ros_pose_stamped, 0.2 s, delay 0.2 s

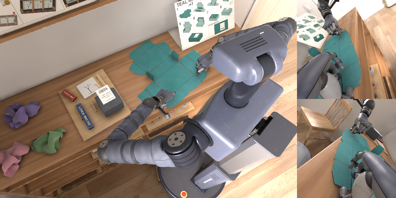R 325 -334 4, 3 21 -98, 14 97 21, 30, tips 16 16 108, 16 79 108, 6 43 74, -10 41 66, -21 39 59. L 338 -40 5, 0 -21 -98, -3 98 -21, 30, tips 16 -16 107, 16 -78 108, 6 -44 74, -10 -40 66, -22 -40 60. Base. Camera 20 421 1171, 32 -31 -90, -71 -70 -1
right_pose: {position: {x: 0.3249, y: -0.3337, z: 0.0043}, orientation: {x: 0.071, y: 0.992, z: 0.105, w: 0.006}}
right_gripper: {position: 0.0303}
right_thumb: {thumb_x: 0.0155, thumb_y: 0.0157, thumb_z: 0.1075}
right_index: {index_x: 0.0161, index_y: 0.0785, index_z: 0.1077}
right_middle: {middle_x: 0.0065, middle_y: 0.0434, middle_z: 0.0741}
right_ring: {ring_x: -0.0096, ring_y: 0.0406, ring_z: 0.0658}
right_little: {little_x: -0.0214, little_y: 0.0389, little_z: 0.0594}
left_pose: {position: {x: 0.3380, y: -0.0403, z: 0.0047}, orientation: {x: 0.017, y: -0.994, z: 0.104, w: 0.001}}
left_gripper: {position: 0.0305}
left_thumb: {thumb_x: 0.0162, thumb_y: -0.0157, thumb_z: 0.1074}
left_index: {index_x: 0.0159, index_y: -0.0785, index_z: 0.1078}
left_middle: {middle_x: 0.0062, middle_y: -0.0438, middle_z: 0.0739}
left_ring: {ring_x: -0.0096, ring_y: -0.0405, ring_z: 0.0659}
left_little: {little_x: -0.0215, little_y: -0.0395, little_z: 0.0597}
base: {forward: 0.0000, left: 0.0000, turn_left: 0.000}

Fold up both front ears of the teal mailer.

right_pose: {position: {x: 0.3245, y: -0.3253, z: 0.0117}, orientation: {x: 0.071, y: 0.992, z: 0.105, w: 0.006}}
right_thumb: {thumb_x: 0.0157, thumb_y: 0.0153, thumb_z: 0.1075}
right_index: {index_x: 0.0161, index_y: 0.0786, index_z: 0.1077}
right_middle: {middle_x: 0.0065, middle_y: 0.0434, middle_z: 0.0742}
right_ring: {ring_x: -0.0096, ring_y: 0.0406, ring_z: 0.0660}
right_little: {little_x: -0.0212, little_y: 0.0393, little_z: 0.0591}
left_pose: {position: {x: 0.3372, y: -0.0496, z: 0.0110}, orientation: {x: 0.017, y: -0.994, z: 0.104, w: 0.000}}
left_thumb: {thumb_x: 0.0162, thumb_y: -0.0158, thumb_z: 0.1074}
left_index: {index_x: 0.0157, index_y: -0.0784, index_z: 0.1075}
left_middle: {middle_x: 0.0062, middle_y: -0.0438, middle_z: 0.0740}
left_ring: {ring_x: -0.0097, ring_y: -0.0406, ring_z: 0.0652}
left_little: {little_x: -0.0214, little_y: -0.0395, little_z: 0.0598}
